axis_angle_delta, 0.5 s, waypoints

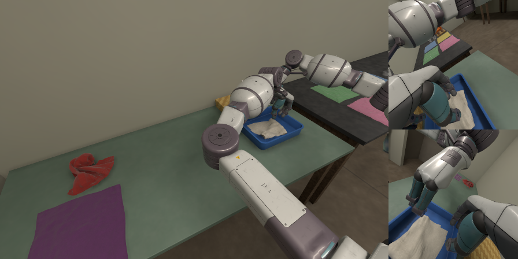R 797 -382 174, 2 7 -100, 18 98 7, 36, tips 21 30 153, 30 86 155, 6 86 154. L 685 -320 174, 1 7 -100, 17 98 8, 35, tips 21 -30 153, 30 -86 155, 6 -86 154. Base. Camera 272 472 773, 64 -41 -65, -57 -82 -5

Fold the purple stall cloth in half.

right position: 0.0 0.0 0.0; rotation: -1.00 0.07 0.06 0.1; gripper: 3.6; thumb: 0.0 0.0 0.0; index: 0.0 0.0 0.0; middle: 0.0 0.1 0.0
left position: 0.0 0.0 0.0; rotation: -1.00 0.08 0.02 0.1; gripper: 3.5; index: 0.0 0.0 0.0; middle: 0.0 0.0 0.0
base: 0.8 6.5 -0.1
